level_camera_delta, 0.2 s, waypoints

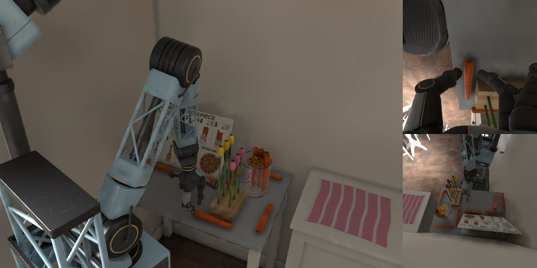R -7 1011 1115, 15 98 -8, 46 0 89, 35, tips 0 -30 176, 30 124 157, 0 28 178, -30 125 157. Base. Camera 1806, 1 51 86, 100 -2 0

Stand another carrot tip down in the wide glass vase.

R500523500500500500501t500499500m500501500r500500500 B500500500
